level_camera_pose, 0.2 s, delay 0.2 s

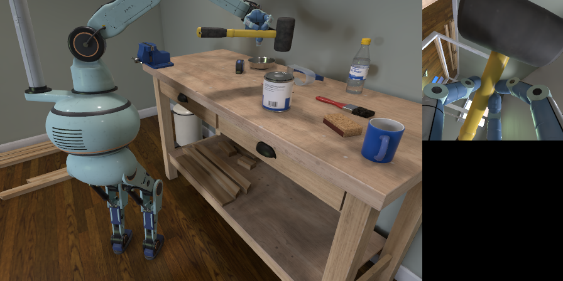R 158 140 972, -3 8 -100, -12 -99 -8, 18, tips 0 -26 147, 12 5 144, -8 8 143. Camera 1296, -1 50 87, 100 2 0
R539535493497508400488401492018t500500500i500500500m500500500

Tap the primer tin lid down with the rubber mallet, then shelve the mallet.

R539548496497500400485401500002t501531483i491485490m497482495
